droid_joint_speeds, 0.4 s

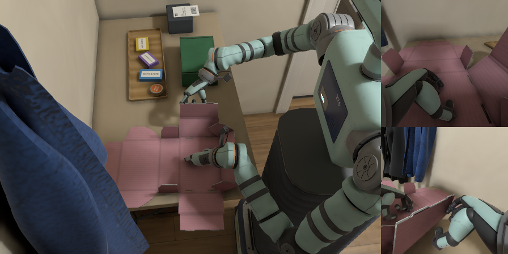R joints 14 45 -16 115 78 -57 37, 445 -167 937, 0 57 -82, 94 27 19, 22, tips 13 15 91, 13 63 92, 6 37 63. L joints 28 19 -48 107 33 -80 119, 429 -38 868, 2 -66 -75, -94 -26 21, 22, tips 14 -15 91, 13 -63 92, 6 -36 62. Torso joints 297. Base. Camera 457 596 1881, 0 -59 -80, -100 1 -1

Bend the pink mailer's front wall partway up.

[0.53, 0.22, -0.08, -0.29, 0.79, -0.36, -0.99, 0.72, 0.000, 0.000, 0.000, 0.000, 0.000, 0.000, 0.000, 0.000, 0.000, 0.00, 0.00, 0.00, 0.00, 0.00, 0.01, 0.00, 0.68, 0.000, 0.000, 0.000, 0.000, 0.000, 0.000, 0.000, 0.000, 0.000, 0.001, 0.000, 0.000, 0.000]
